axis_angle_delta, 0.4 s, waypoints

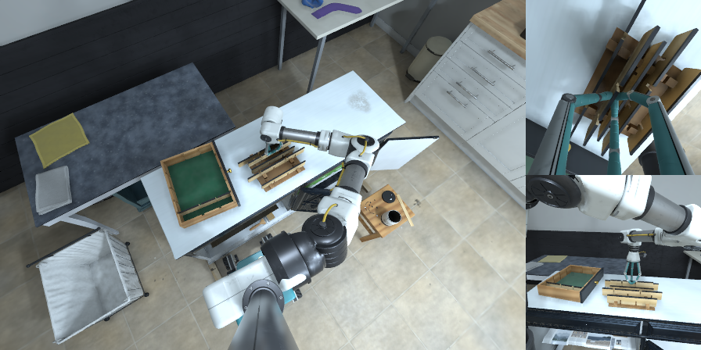R 529 -329 77, 0 0 -100, -100 -8 0, 0, tips 0 -7 198, 4 5 198, -3 5 199. Camera 31 -36 1157, 34 -17 -92, -45 -89 0

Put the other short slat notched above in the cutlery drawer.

position: 0.6 4.8 7.2; rotation: -0.02 0.01 -1.00 20.3; gripper: 7.5; thumb: 0.0 4.0 -2.1; index: -4.6 -2.9 -3.4; middle: 4.6 -3.0 -3.5
